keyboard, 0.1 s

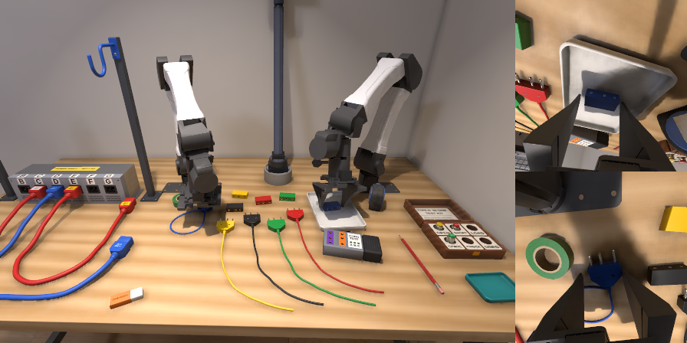R -175 462 680, -6 99 8, 99 6 9, 63. L 210 457 665, -1 95 -33, 99 5 12, 66. Camera 477, -1 46 89, 100 2 0

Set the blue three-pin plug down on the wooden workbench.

R> d3 r2 s1 l1 x1 L> a1 r5 s1 j1
